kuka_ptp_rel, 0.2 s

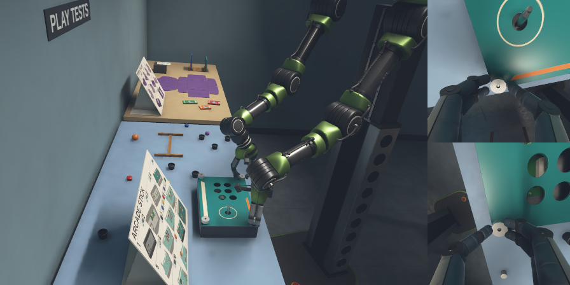R joints -26 31 44 26 -104 43, 505 35 78, 0 -2 -100, 96 -29 1, 18, tips 0 -18 145, 12 16 146, -12 16 146. L joints 14 29 47 26 -105 43, 567 299 79, 0 2 -100, -55 -84 -2, 30, tips 0 24 145, 12 -22 147, -12 -23 147. Torso joints 844. Base. Camera 1041 1074 820, -31 -83 -46, -95 31 8

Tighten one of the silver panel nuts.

R: PTP_REL {A1 1.39, A2 -5.67, A3 8.99, A4 6.83, A5 10.29, A6 20.32}
R: GRIP(2.6)
L: PTP_REL {A1 1.17, A2 -5.74, A3 8.92, A4 6.28, A5 10.66, A6 20.00}
L: GRIP(29.6)
